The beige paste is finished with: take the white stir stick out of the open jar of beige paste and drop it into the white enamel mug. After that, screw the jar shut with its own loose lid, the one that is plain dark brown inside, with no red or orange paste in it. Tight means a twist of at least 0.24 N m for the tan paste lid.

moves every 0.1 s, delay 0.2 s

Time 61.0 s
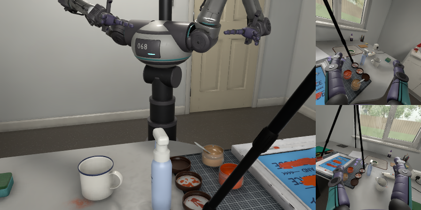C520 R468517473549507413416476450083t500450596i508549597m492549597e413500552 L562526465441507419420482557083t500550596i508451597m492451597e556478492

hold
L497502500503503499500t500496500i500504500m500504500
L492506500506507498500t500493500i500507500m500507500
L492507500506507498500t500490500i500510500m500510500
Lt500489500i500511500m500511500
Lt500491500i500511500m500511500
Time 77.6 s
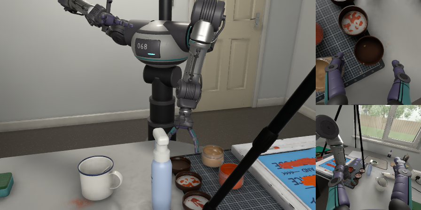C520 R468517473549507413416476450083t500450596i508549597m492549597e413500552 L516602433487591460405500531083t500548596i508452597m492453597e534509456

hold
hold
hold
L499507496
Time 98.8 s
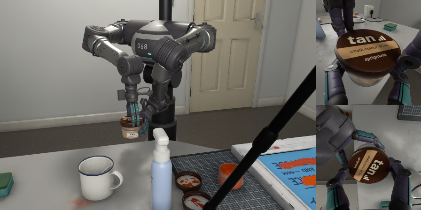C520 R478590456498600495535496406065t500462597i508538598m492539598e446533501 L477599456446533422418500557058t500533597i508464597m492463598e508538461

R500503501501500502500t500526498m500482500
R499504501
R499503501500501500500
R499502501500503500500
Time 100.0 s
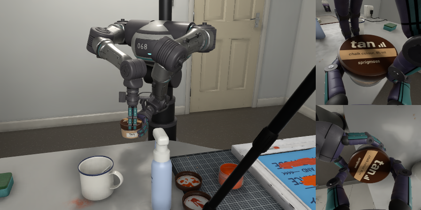C520 R478592456494600499508500400065t500463597i508539598m492540598e449534500 L477599457446533422418501557058t500533597i508464597m492463598e507538461

hold
hold
hold
hold
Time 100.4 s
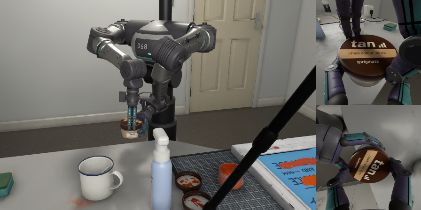C520 R478592456494600499506500400065t500463597i508539598m492540598e449534500 L477599457446533422418501557058t500533597i508464597m492463598e507538461

hold
hold
hold
hold
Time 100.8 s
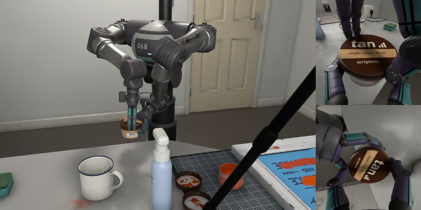C520 R478592456494600499506500400065t500463597i508539598m492540598e449534500 L477599457446533422418501557058t500533597i508464597m492463598e507538461

R500500500500512500500t500530496i500478500m500476500
R500500499500525500500t500537493i500472499m500470499
R500500498500538500500t500538492i500471498m500469498
R500500498500548500500t500540488i500468495m500466495
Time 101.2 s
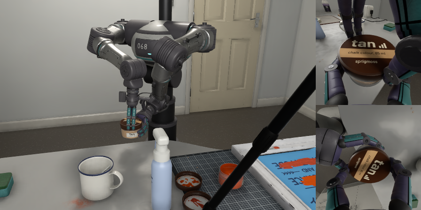C520 R478592456494600501488500401065t500463597i508539598m492540598e450534500 L477599457446533422418501557058t500533597i508464597m492463598e507538461

R499500498499553500500
R498500498499554500500
R498500499500555499500 Lm500530495
R498500499500555499500
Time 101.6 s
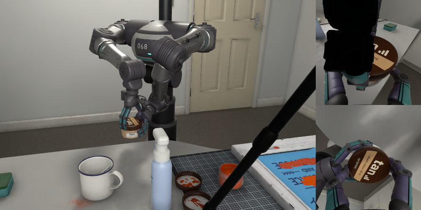C520 R478592455496600504424499435064t500463597i508537598m492539597e452535500 L477599456446533422418501557058t500533597i508464597m492463598e507538461

R498500499500554500500
R498500499500554500500
R497500500500555500500 Lt500463490i500528496m500528495
R497500500500555500500
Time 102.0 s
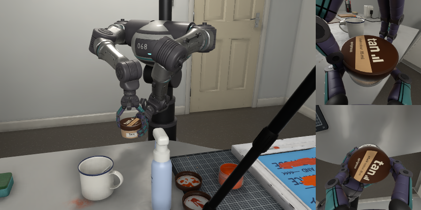C520 R477592455501600505400501509064t500463597i508537597m492539597e451535500 L477599456446533422418500557058t500534596i508465597m492464597e507538461

R497500501500554501500
R498500501500554500500
R498500502500554500500
R498500502500554500500
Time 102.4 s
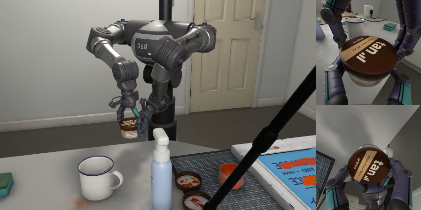C520 R476592455505600503437501578064t500463597i508537597m492539597e448534500 L477599457446533422418501557058t500534596i508465597m492464597e507538461

R498500502500554500500e496489502
R499500503500555500500
R499500503500555500500
R499500503500554500500
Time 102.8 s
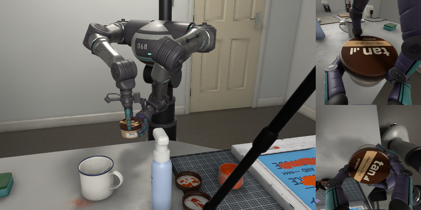C520 R476593456505600499512501599064t500463597i508537597m492539597e447530501 L477599457446533422418501557058t500534596i508465597m492464597e507538461

R500500502500551500500
R501500502500548500500
R501500502500543500500
R501500502500537500500
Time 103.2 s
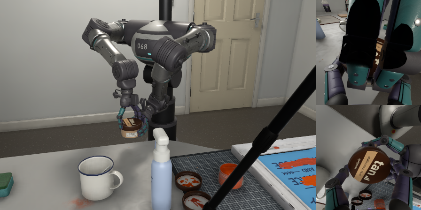C520 R476593456503600495577501564064t500464596i508538597m492540597e447527501 L477599457446533422418501557058t500534596i508465597m492464597e507538461

R501500502500530500500
R501500501499524500500
R500500501500514500500
R500500501500506500500
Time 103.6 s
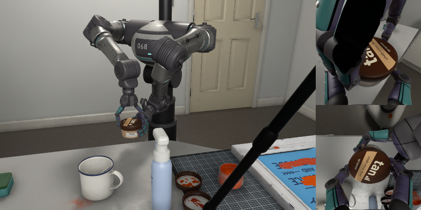C520 R476593457501600494597501525063t500464596i508538597m492540597e448525501 L477599457445533423419501558058t500534596i508465597m492464597e507538461

hold
hold
hold
hold
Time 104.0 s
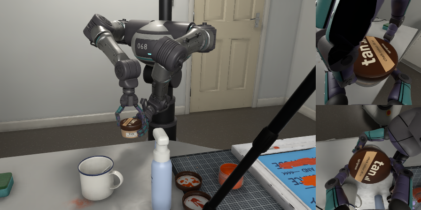C520 R476593457501600494598500521063t500464596i508538597m492540597e449525501 L477599457445533423419501558058t500534596i508465597m492464597e507538461

hold
hold
hold
Rt500532494i500475498m500472498
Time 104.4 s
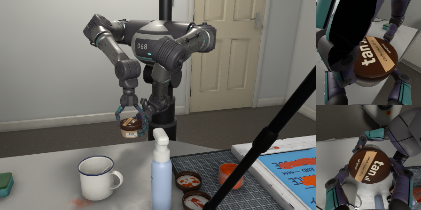C520 R476593457501600494598500521063t500464596i508538597m492540597e448525501 L477599457445533423419501558058t500534596i508465597m492464597e507538461

Rt500513500i500490501m500489501
Rt500499500i500500501m500501500
Ri500501500
Rm500501500
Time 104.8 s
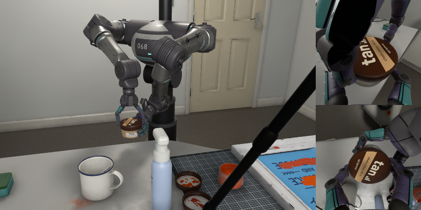C520 R476593457501600494598500521066t500463596i508539597m492540597e448525501 L477599457445533423419500558058t500534596i508465597m492464597e507538461

Rt500500501i500501500m500501500
Rt500498500i500502500m500503500
Rt500497500i500503500m500505500
Rm500506500
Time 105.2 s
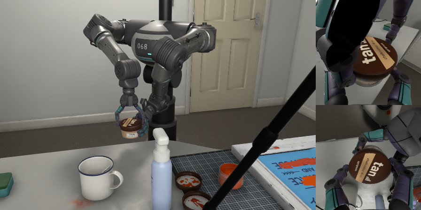C520 R476593457501600494598500520069t500461597i508540597m492541597e448524501 L477599456446533422418500557058t500534596i508465597m492464597e507538461

Rm500507500
R501500500i500503500m500507499
R501497500m500508499
R500494500t500497500i500505500m500510498
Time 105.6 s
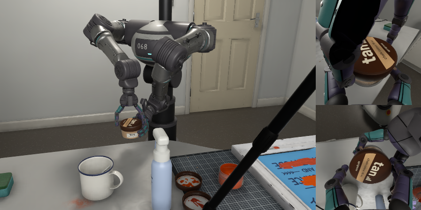C520 R476593457501600494598500520072t500458596i508542597m492542598e448524501 L477599456446533422418500557059t500534596i508464597m492464597e508538461

R500487501t500494499i500509498m500513496
R499480504t500495500i500509498m500514495
R495475512i500509498m500508497
R491474519i500501500m500498501
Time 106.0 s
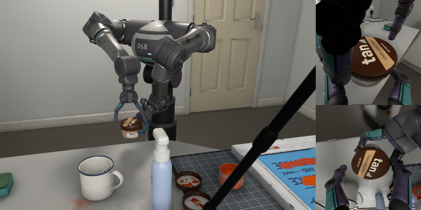C520 R476588458501600494598501519083t500454596i508549597m492552596e447521502 L477599456446533422418500557058t500534596i508464597m492464597e507538461

R487477526i500496501m500493502
R486480532i500499498m500492502 L501500499
R487485527m500496500 L504500497501497500500
R491490517 L510500496501494500500
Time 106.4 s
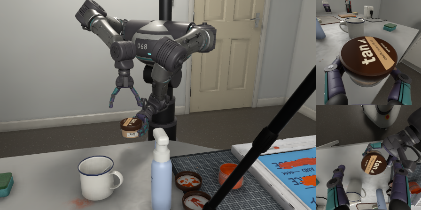C520 R471578468501600494598501519082t500453596i508546598m492546598e439510509 L477599457446532422418501557058t500534596i508464597m492464597e507538461

R495495508 L519501494500490500500
L527502491500487500500
R500499501 L532501489500484500500
L534501489500482500500
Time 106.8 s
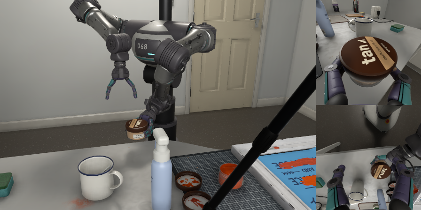C520 R468575473501600494598501519082t500453596i508546596m492546597e436506512 L485600454457533416411500545058t500534596i508464597m492464597e511540459

L534501489500482500500
L534501488500482499500
L535501488500482499500
L535502489500482500500
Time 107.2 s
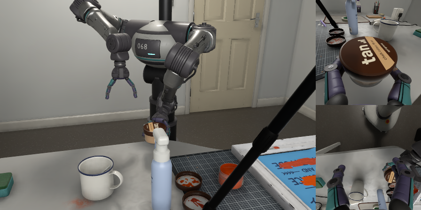C520 R468575473501600494598501519082t500453596i508546596m492546597e436506512 L500600448481533408402500520058t500534596i508464597m492464597e519542455

L534502488500482500500
L534501488500482500500
L534501488500482500500
L534501488500482500500
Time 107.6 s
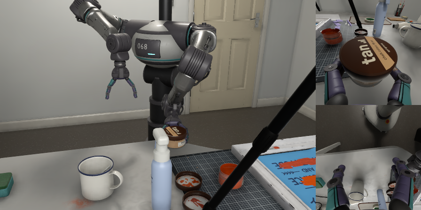C520 R468575473501600494598501519082t500453596i508546596m492546597e436506512 L515601443506533406400501494058t500534596i508464597m492464597e528543453

L534502488500482500500
L534503488500483500500
L531509489500486500500
L527515490500490500500
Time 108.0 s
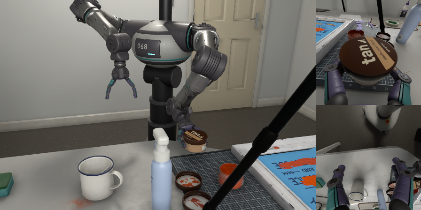C520 R468575473501600494598501519082t500453596i508546596m492546597e436506512 L530602438530534411405500468058t500534596i508464597m492464597e538543451

L519518493500494500500
L511518496
L505513499
L501507500
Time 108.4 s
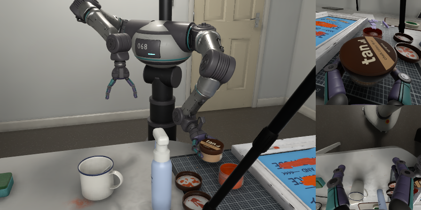C520 R469575473501600494598501519082t500453596i508546596m492546597e436506512 L539610434539533414409500459058t500534596i508464597m492464597e542547452

L500503501
hold
hold
Lt500464492i500526497m500526497
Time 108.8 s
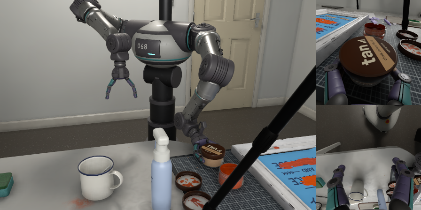C520 R468575473501600494598501519082t500453596i508546596m492546597e436506512 L539612434539533414409500459058t500534596i508464597m492464597e542549452

Lt500484499i500512500m500512500
Lt500501500i500500501m500500501
L500500500i500499500m500499500
R500500500
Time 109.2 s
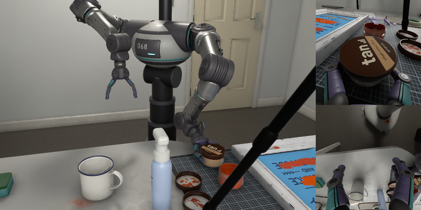C520 R468575473501600494598501519082t500453596i508546596m492546597e436506512 L539612434539533414409500459061t500535597i508463597m492463597e542549452

Lt500501500i500499500m500499500
Lt500501500i500499500m500499500
Lt500506500i500495500m500495500
Lt500510500i500491500m500492500
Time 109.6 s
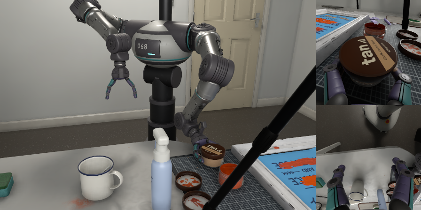C520 R468575473501600494598501519082t500453596i508546596m492546597e436506512 L539612434539534414409500459064t500537596i508462597m492461597e542549452

hold
Li500496500m500497500
Lt500501500i500501500
Lm500501500
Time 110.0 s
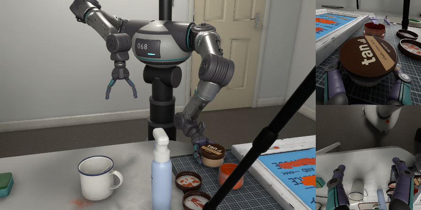C520 R468575473501600494598501519082t500453596i508546596m492546597e436506512 L539612434539534414409500459082t500546596i508453597m492453597e542549452

L498499503
L496497508
L493491516
L490484523e487495499
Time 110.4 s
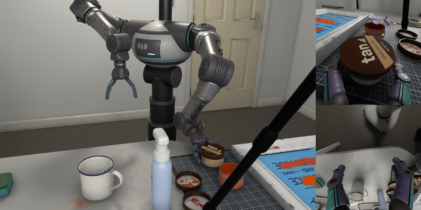C520 R468575473501600494598501519082t500453596i508546596m492546597e436506512 L538611436539534414409500459080t500546596i508455597m492454597e541549452

L488476526e477487498
L487469526e470479498
L490470521e470479501
L494477515e475483503
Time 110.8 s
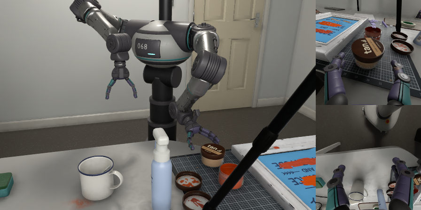C520 R468575473501600494598501519082t500453596i508546596m492546597e436506512 L533602446539534414409500459080t500546596i508455597m492454597e533544452

L497487508e485489502
hold
hold
hold
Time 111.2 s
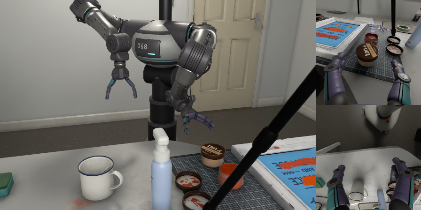C520 R468575473501600494598501519082t500453596i508546596m492546597e436506512 L532595450539534414409500459080t500546596i508455597m492454597e526539453

hold
hold
hold
hold
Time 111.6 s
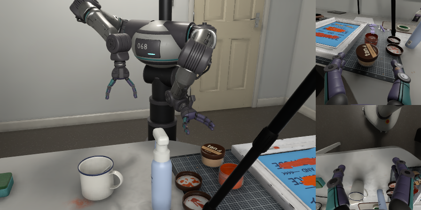C520 R468575473501600494598501519082t500453596i508546596m492546597e436506512 L532595450539534414409500459080t500546596i508455597m492454597e526539453

hold
hold
hold
hold
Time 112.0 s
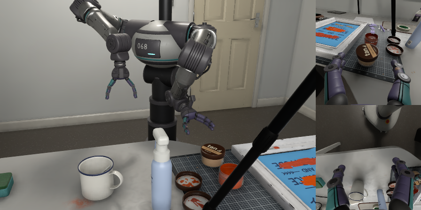C520 R468575473501600494598501519082t500453596i508546596m492546597e436506512 L532595450539534414409500459080t500546596i508455597m492454597e526539453

hold
hold
hold
hold
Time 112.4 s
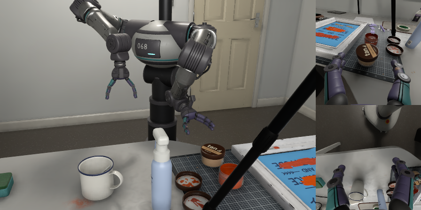C520 R468575473501600494598501519082t500453596i508546596m492546597e436506512 L532596450539534414409500459080t500546596i508455597m492454597e526539453

hold
hold
hold
hold
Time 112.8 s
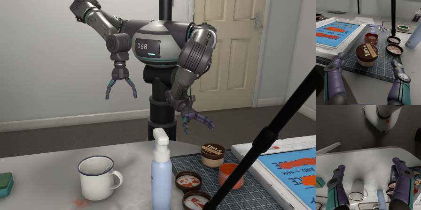C520 R468575473501600494598501519082t500453596i508546596m492546597e436506512 L532596450539534414409500459080t500546596i508455597m492454597e526539453

done
